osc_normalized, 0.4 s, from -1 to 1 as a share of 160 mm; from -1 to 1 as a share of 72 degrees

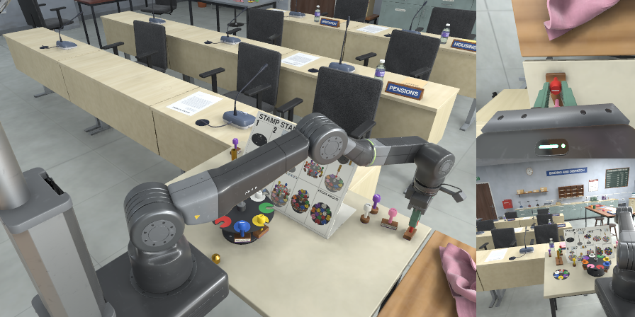R 739 -365 67, 0 0 -100, -100 -9 0, 23. Base. Camera -223 -562 850, 59 59 -55, 70 -71 -2

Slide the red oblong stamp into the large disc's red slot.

[-0.207, 0.127, 0.229, 0.000, 0.000, 0.037, 0.99, 0.000, 0.000, 0.000]
